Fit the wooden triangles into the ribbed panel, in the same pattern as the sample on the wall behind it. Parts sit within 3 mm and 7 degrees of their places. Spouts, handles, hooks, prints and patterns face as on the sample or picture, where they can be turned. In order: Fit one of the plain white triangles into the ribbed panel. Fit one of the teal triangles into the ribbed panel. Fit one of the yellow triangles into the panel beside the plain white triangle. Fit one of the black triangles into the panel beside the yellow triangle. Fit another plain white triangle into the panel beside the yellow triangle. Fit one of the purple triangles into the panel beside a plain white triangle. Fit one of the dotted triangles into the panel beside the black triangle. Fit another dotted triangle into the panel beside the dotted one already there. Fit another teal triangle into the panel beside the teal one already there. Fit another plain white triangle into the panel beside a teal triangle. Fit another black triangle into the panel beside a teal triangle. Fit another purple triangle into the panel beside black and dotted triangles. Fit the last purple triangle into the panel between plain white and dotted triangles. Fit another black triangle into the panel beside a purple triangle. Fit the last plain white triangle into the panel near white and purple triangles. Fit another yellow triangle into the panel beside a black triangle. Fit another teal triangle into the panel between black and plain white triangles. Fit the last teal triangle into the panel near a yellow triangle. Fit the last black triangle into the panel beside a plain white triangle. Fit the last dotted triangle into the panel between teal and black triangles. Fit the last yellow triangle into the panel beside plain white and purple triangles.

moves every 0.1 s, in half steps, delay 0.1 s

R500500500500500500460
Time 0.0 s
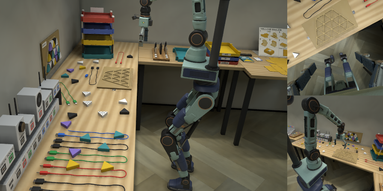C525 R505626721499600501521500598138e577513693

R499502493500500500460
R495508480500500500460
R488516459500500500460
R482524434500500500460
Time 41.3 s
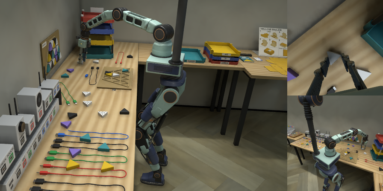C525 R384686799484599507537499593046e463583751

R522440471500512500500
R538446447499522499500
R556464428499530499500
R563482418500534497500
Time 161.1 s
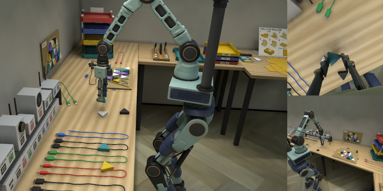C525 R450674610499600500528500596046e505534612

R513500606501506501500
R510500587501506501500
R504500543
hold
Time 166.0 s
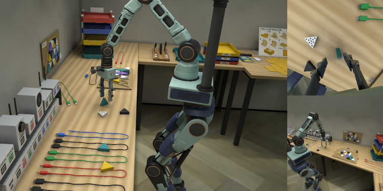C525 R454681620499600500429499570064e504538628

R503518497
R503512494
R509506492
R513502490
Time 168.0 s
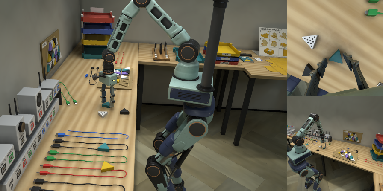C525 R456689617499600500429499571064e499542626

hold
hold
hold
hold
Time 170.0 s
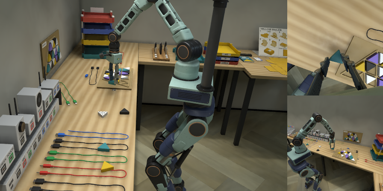C525 R461674676500600500440499580046e518541655

R507500609501508501500
R507500612500508500500
R507502612500508500500
R507502612503508500500
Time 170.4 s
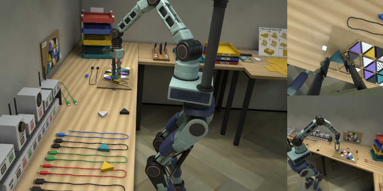C525 R462674697500600500444500583046e520546663

R507506606503506500500
R506514594501506501500
R504528565501506501500
R503536538
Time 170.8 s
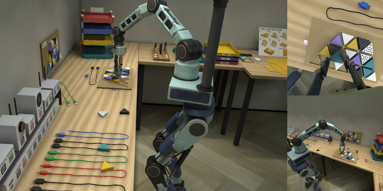C525 R464676719500600500448500586046e521557672

R501532516
R498522504
R499510499
R499502499
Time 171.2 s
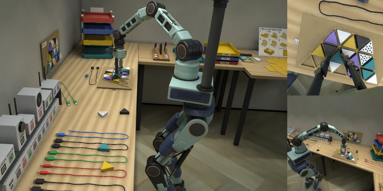C525 R464682722500600501449499586046e520563676

hold
hold
R500504500
R500506500500502500500
R500506500
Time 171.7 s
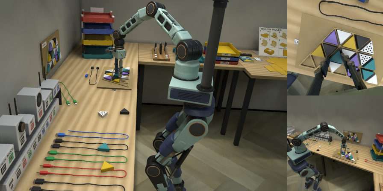C525 R464683722500600501449499586046e520563676

R500506500
hold
R500502500500500500510
R500502500500500500505
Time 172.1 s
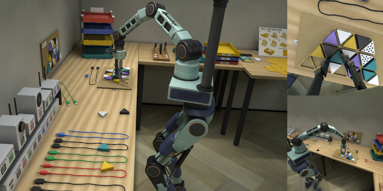C525 R464684722500600501450499586046e520564676

hold
hold
R500498500
R500486500
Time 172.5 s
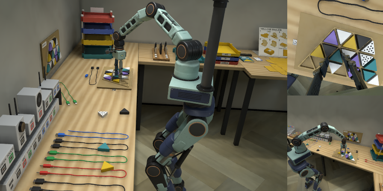C525 R464684722500600501450499586052e520564676

R499474493500500500512
R501470463
R501474428500502500500
R501482405500506500500
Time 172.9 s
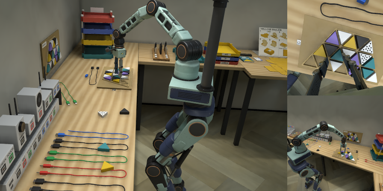C525 R464680719500600501450499586057e520559674

R502490394499508499500e497450456
R502496391499508499500e494456456
R502500388499508499500
R502500388499510499500
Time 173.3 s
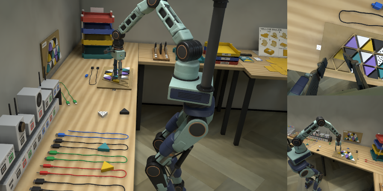C525 R464677697499600501454498589063e520547663

R502500391499510499500
R500500390499508499500
R500500387499508499500
R502500388499508499500
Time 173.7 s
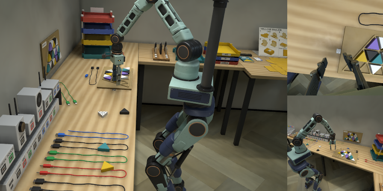C525 R464677669500600501461499592064e515538648

R502498391499508499500
R502498391499508501500
R502500388499508501500
R502500391499508499500
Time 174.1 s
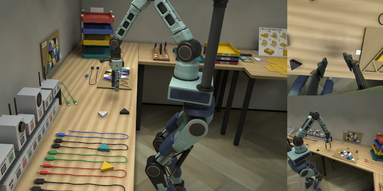C525 R464677647499600501466499594064e513534637

R500500390499508499500
R502500391499508499500
R502500391499508499500
R500500390500510500500
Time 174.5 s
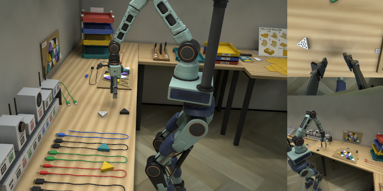C525 R464677622500600501473499596064e509532623

R500500390499510501500
R500500390499508501500
R500500390499508499500
R500500390499508499500
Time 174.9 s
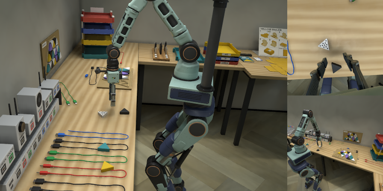C525 R464677594499600501480499598064e507532604

R500500392499508501500
R502500391499508501500
R500502387500508500500
R500502390500508500500
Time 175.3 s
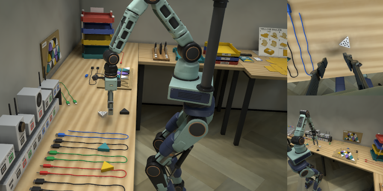C525 R464677573499600500486500599064e508533593

R499500391499508501500
R500500390497508500500
R500500390497508500500
R499502391499508501500
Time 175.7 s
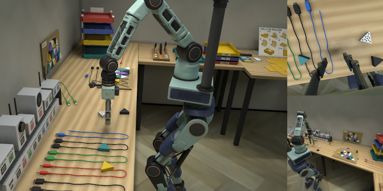C525 R464677548500600500492500600064e508537579

R500504390500508500500
R500510398500508500500
R500516409499508501500
R501526431499508501500
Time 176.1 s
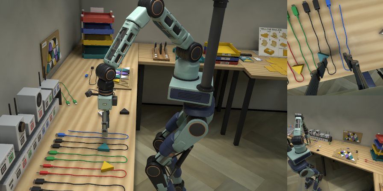C525 R464679522500600501500499600064e509547562

R501532455499506501500
R499530479
R497522494
hold
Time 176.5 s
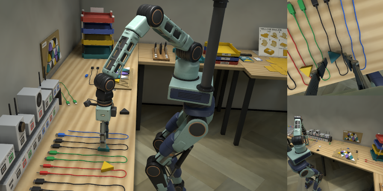C525 R465684513499600500503500600064e508552557

R500502500
hold
hold
R501508501
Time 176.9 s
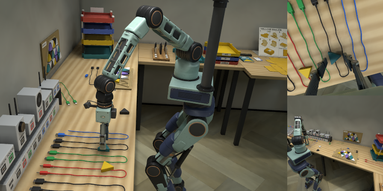C525 R465686513499600500503500600064e508553557

R501516501
R501518501500502500500
R500514500
hold
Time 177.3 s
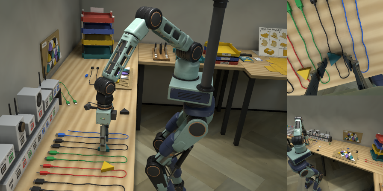C525 R465688513499600500504500600064e507554556

R500502500
R500500500499500501479
hold
hold
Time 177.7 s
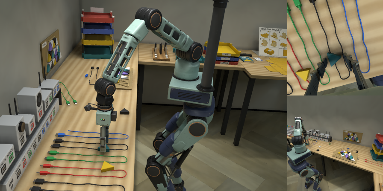C525 R465689513499600499504501600062e507555556

hold
hold
hold
R500498500501500499495
R500488503
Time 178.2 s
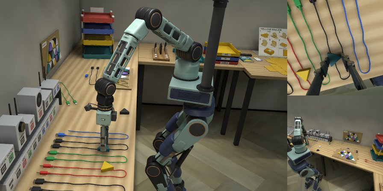C525 R465689513498600499504501600046e507555556

R500472506499500499500
R501448516497502500500
R502428528497504500500
R504418548499506499500
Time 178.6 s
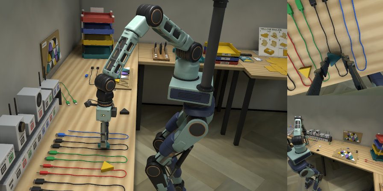C525 R465681516499600498505502600046e510546562

R505420564497506497500
R506430579497508497500
R507444589499508499500
R507462598500508497500
